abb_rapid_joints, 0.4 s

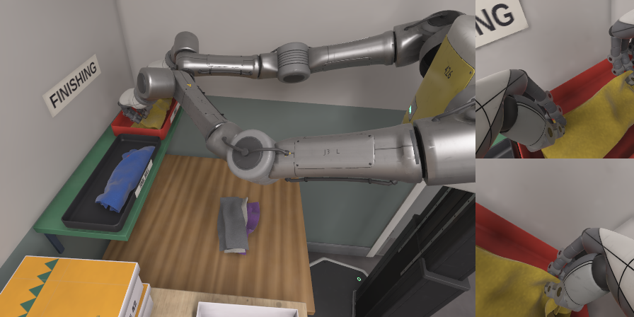R joints 70 9 -32 33 16 -54 32, 931 -130 383, 15 -8 -99, 99 1 15, 0, tips 18 47 132, 25 60 135, 6 60 134, -11 56 131. L joints 64 12 -35 53 31 -55 47, 890 23 385, 10 -33 -94, -99 -2 -10, 0, tips 18 -48 132, 25 -57 134, 6 -59 135, -11 -54 131. Torso joints 939. Base. Camera 363 647 885, 22 -71 -66, -94 -33 4
T_ROB_R: MoveAbsJ [70.1,9.5,-31.8,33.4,16.3,-53.9,32.3], vmax, fine, tool0;
T_ROB_R: g_MoveTo 0.0;
T_ROB_R: Set_thumb [18.1,46.8,132.2];
T_ROB_R: Set_index [25.5,60.2,134.5];
T_ROB_R: Set_middle [5.8,59.5,134.0];
T_ROB_R: Set_ring [-11.3,56.3,131.5];
T_ROB_L: MoveAbsJ [63.7,12.3,-35.5,52.9,31.3,-55.0,47.2], vmax, fine, tool0;
T_ROB_L: g_MoveTo 0.0;
T_ROB_L: Set_thumb [18.3,-47.9,132.1];
T_ROB_L: Set_index [25.1,-56.8,134.3];
T_ROB_L: Set_middle [5.8,-58.9,135.2];
T_ROB_L: Set_ring [-11.0,-54.4,131.4];
Set_torso [939.2];
Set_base [0.0,0.0,0.0];

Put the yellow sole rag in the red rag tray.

T_ROB_R: MoveAbsJ [69.3,9.3,-32.0,31.4,16.6,-47.5,32.2], vmax, fine, tool0;
T_ROB_R: Set_thumb [19.0,60.3,126.0];
T_ROB_R: Set_index [23.4,50.3,130.5];
T_ROB_R: Set_middle [5.7,55.3,132.1];
T_ROB_L: MoveAbsJ [65.4,10.9,-36.3,47.0,31.3,-52.1,46.2], vmax, fine, tool0;
T_ROB_L: Set_thumb [19.1,-61.8,126.4];
T_ROB_L: Set_index [22.6,-48.5,130.3];
T_ROB_L: Set_middle [5.8,-53.2,132.8];
T_ROB_L: Set_ring [-11.0,-54.9,131.4];
